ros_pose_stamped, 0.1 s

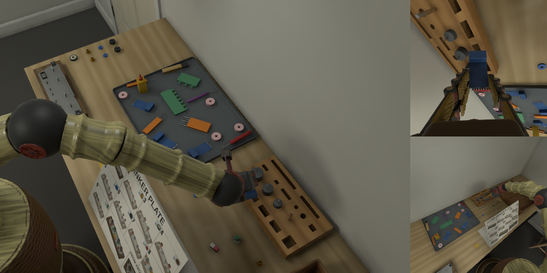R 801 -31 134, 36 46 -81, -93 11 -35, 37. Base. Camera 566 -592 1196, 12 57 -81, 98 -22 -1
pose: {position: {x: 0.8014, y: -0.0307, z: 0.1341}, orientation: {x: -0.666, y: 0.681, z: 0.040, w: 0.302}}
gripper: {position: 0.0369}
base: {forward: 0.0000, left: 0.0000, turn_left: 0.000}

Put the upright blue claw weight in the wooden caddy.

pose: {position: {x: 0.8191, y: -0.0601, z: 0.1337}, orientation: {x: -0.494, y: 0.799, z: 0.043, w: 0.339}}
gripper: {position: 0.0263}
